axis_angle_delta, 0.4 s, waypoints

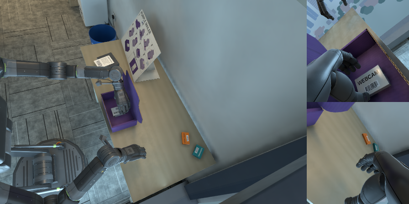R 565 -217 888, 10 -16 -98, 96 29 5, 74, tips 15 2 125, 21 91 126, 4 91 125, -13 92 121, -27 93 108. L 570 100 846, 0 0 -100, -8 100 0, 57, tips 15 -9 124, 21 -81 125, 4 -81 126, -12 -81 122, -27 -78 109. Base. Camera 460 -434 1862, 27 44 -86, 94 -30 14

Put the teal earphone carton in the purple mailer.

right position: 0.1 -6.3 0.0; rotation: 0.15 -0.01 -0.99 27.0; gripper: 7.3; thumb: 0.0 0.0 0.0; index: 0.0 0.0 0.0; middle: 0.0 0.0 0.0; ring: 0.0 0.0 0.0; little: 0.0 0.0 0.1
left position: -2.9 0.9 7.0; rotation: -0.73 0.64 0.24 0.3; gripper: 6.8; thumb: 0.0 0.4 0.0; index: 0.0 -0.7 0.0; middle: 0.0 -0.6 0.0; ring: 0.0 -0.8 0.0; little: 0.0 -0.9 0.0
base: 0.0 0.0 0.0
